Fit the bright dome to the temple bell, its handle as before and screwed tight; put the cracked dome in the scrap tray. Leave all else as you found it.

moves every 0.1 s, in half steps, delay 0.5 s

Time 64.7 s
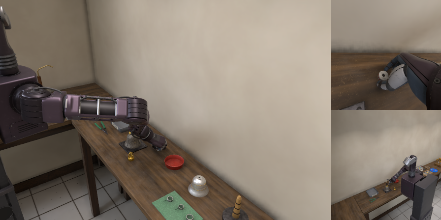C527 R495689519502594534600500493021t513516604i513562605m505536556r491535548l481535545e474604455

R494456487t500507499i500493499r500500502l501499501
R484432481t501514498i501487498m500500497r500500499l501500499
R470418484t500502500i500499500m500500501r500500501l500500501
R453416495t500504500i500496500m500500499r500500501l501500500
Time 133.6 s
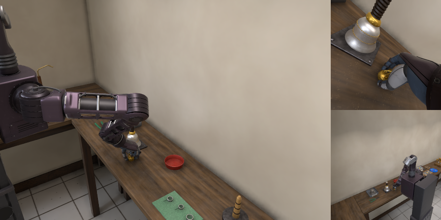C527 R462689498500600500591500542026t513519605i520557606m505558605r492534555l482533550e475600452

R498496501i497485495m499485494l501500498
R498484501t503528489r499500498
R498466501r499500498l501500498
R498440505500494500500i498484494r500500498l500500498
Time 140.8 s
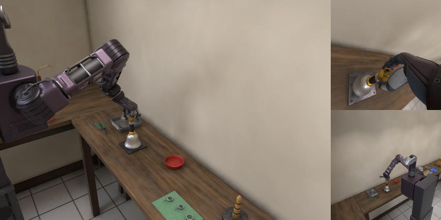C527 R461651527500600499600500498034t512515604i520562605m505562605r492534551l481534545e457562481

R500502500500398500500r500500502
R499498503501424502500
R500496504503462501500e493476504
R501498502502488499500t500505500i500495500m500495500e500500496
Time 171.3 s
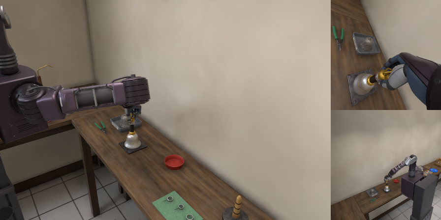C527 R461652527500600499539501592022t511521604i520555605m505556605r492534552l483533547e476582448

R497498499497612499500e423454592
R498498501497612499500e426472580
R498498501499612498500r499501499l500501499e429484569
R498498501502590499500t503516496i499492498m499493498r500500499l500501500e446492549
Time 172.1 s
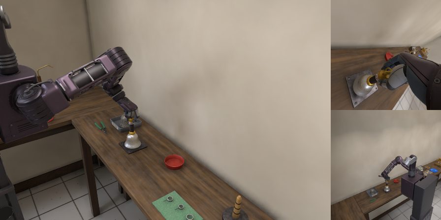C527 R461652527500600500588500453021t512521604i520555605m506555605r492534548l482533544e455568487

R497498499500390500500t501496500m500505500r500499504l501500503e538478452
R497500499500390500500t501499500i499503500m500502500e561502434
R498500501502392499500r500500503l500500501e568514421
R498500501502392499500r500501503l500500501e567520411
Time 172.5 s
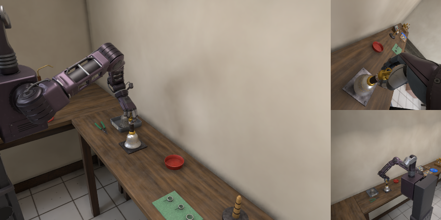C527 R461652527500600500567500426025t511519605i521557606m506557606r492534548l482533544e448566493

R496498500500392500500m499500500r500500502l500500501e573540395
R497498499500392500500r500500502e571560382
R500500500501390502500l500500501e558566379
R502502499501396502500l500500501e536554402
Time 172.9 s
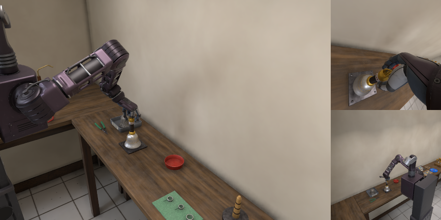C527 R461652527500600499600500495035t512515604i520562605m506562605r492533552l482533546e456563482

R502502499500400500500l500500501e515520441
R498500501502416499500l500500501
R500496504504454500500l500500501
Rl500500501
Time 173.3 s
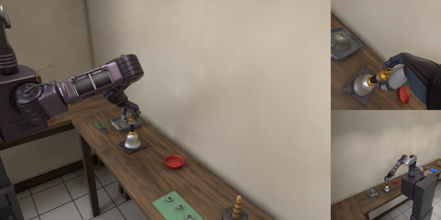C527 R460652527500600499572500569034t512516604i520563605m505562605r492534555l482533548e471571461

R500498500500498500500
hold
hold
R498500501500504500500t500508500i500495500m500495500
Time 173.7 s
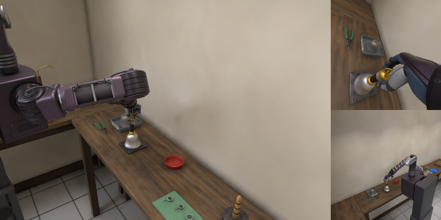C527 R461652527500600499507501600034t512516604i520563605m505562605r492534555l482533549e475575448

Rt500510500
R497500499500504500500t500504500i500495500m500495500e504516494
R497500499500504500500t500498500i500494500m500495500e504518491
R498500501500504500500t501507498i500496499m500497499e503514496
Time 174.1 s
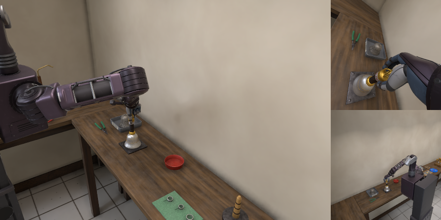C527 R461652527500600501501499600034t512516604i520563605m505562605r492534555l482533550e475574448

R496500502497510499500t502521494i499492498m500493497r500500498l501500499
R496500500497536499500t504532487i498488495m500489494l501500498
R497500499500562500500t504532486i498486495m500487494r500500497
R498498501502566499500i498484495m499485494l500500498
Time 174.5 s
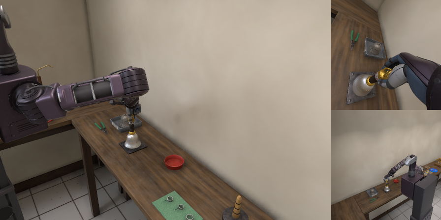C527 R461652527500600501503499600025t512521605i520559606m505558605r492534555l482533550e475575447

R498498501502558499500t505530487r500500498l500500498
R496498502500552500500r500500498
R496498502500550500500i497484494r500500498l500501498e492502538
R498498501500552500500e488492544
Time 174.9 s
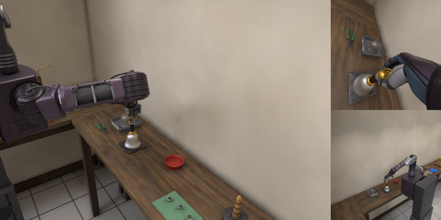C527 R461652527500600499516501599021t512523604i520557605m505557605r492534554l482533549e476578447

R498498501500552500500t506530487r500500498l500501498e486480547
R498498501500550500500e481472552
R498498501500550500500e478468554
R497498499500550500500r500501499l500501499e472468556
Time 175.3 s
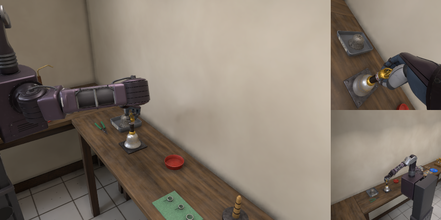C527 R461652527500600500557500582020t511524604i521557605m504556605r492534551l482533546e476583450

R497498499499550498500e468462556
R498498501499550498500e465466555
R498498501500552500500r499501499e463470552
R498498501500552500500e463472547
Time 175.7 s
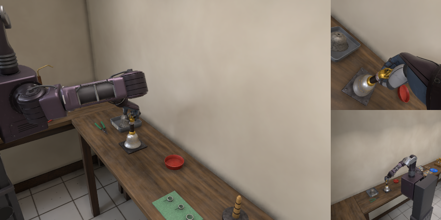C527 R461652527500600500584500555020t511524604i520556605m504556605r492534549l482534544e473580460

R497498499500550500500e461474546
R497498499500550500500e460478545
R497498499500550500500e459482543
R498498501500550500500e464488536
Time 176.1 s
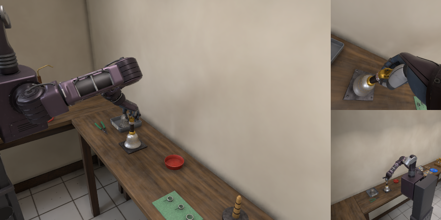C527 R461652527500600500598500520020t511524604i520556605m504556605r492535548l482535543e467572472

R498498501500550500500
R497498499498550501500t509531487m501485493r500501499e477502525
R497498499500548500500
R497498499499538498500e484504517
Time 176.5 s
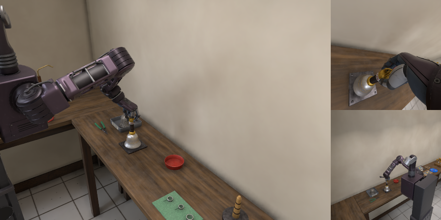C527 R461652527500600501598500482020t510524604i520556605m504556605r491535548l482535543e458567482

R497498499500524500500t511531486m499484493
R497498499500518500500
R497498499500516500500e491500509
R497498499500498500500e500498500
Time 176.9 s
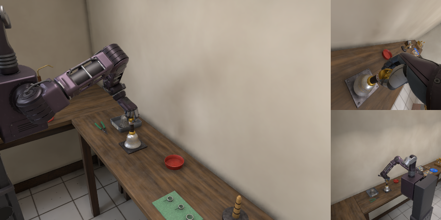C527 R461652527500600500585501447020t509524604i520556605m504557605r491535547l482535543e452566489

Rt513531486
hold
hold
hold
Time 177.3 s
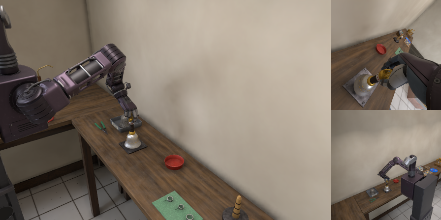C527 R461652527500600500571500430020t508524604i521556605m505557605r491536547l482535543e450567491

Rt510526490i497487496m500487495
Rt504510498i499495499m500495499
Rt500499500i500501500m500501500
Rt500497500i500503500m500503500
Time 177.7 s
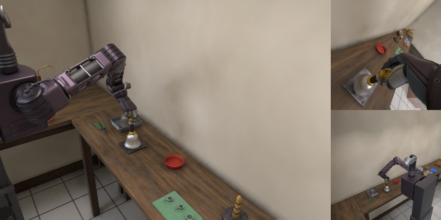C527 R461652527500600500572500431020t510523604i521556605m505557605r491536547l482535543e450567491

Rt501496500i500505500m500505500
Rt502492500i500508500m500507500r500500501l500500502
Rt503494500i500505500m500504500r500498505l500498504
Rt502497500i499502500r500499504l500499503
Rt501496500i499503500m500503500r500498504l501498504
R497488499t501485500i500515500m500515500r500498503
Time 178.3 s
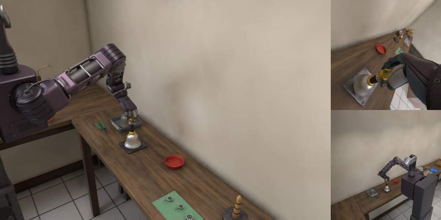C527 R461652527500600500572500430026t509520604i521558605m505559605r491536547l482535543e450567491

R497474499t501475499i500524499m500525500r500499503e491476496
R497448499i500520499l500500502e483454493
R496426497e476438487
R491418491504494496500t500497499r500500501e478428473
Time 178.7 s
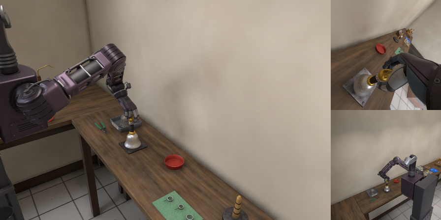C527 R461652527500600500572500430037t512514604i520564605m505564605r492535551l482534546e450567491

R487422482511488490500e485426461
R482436473516484487500e486428453
R478454469518482487500r500501501
R478464469520480486500
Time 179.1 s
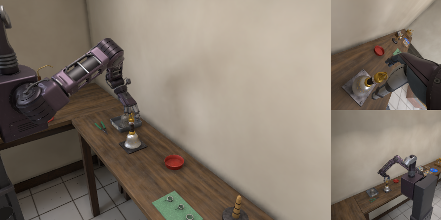C527 R461644527500600500572500430081t513491604i520588604m505588606r492533554l482533550e448562490

R476468470520480486500
R479474472516482487500
R483480479513486489500e496478470
R490488489508492494500e504492482
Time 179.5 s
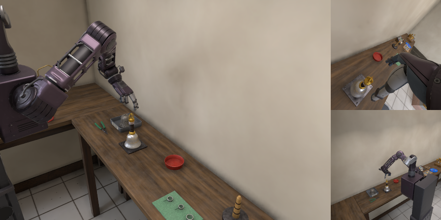C527 R459629523507599510578501437081t513489603i520589604m505589605r492533555l482533550e444546483

hold
hold
R498500501
hold
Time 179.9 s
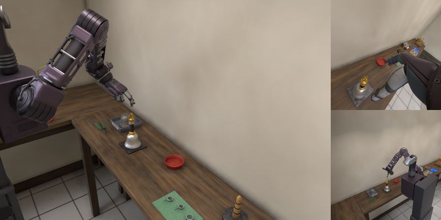C527 R454623517514596525586500449081t513489603i520589604m505589605r492534556l482533550e441535473

hold
hold
hold
hold
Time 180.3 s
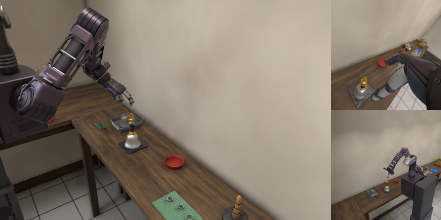C527 R454622516515595527587500451081t513489603i520589604m505589605r492534556l482533550e441534471

hold
hold
hold
hold
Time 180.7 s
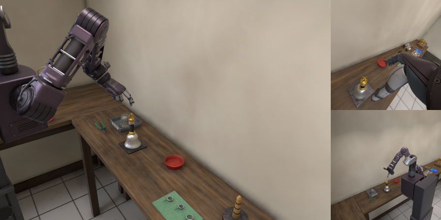C527 R454622516515595527587500451081t513489603i520589604m505589605r492534556l482533550e441534471

hold
hold
hold
hold
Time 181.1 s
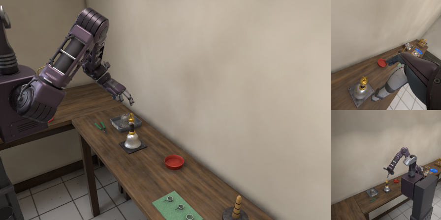C527 R454622516515595527587500451081t513489603i520589604m505589605r492534556l482533550e441534471

done
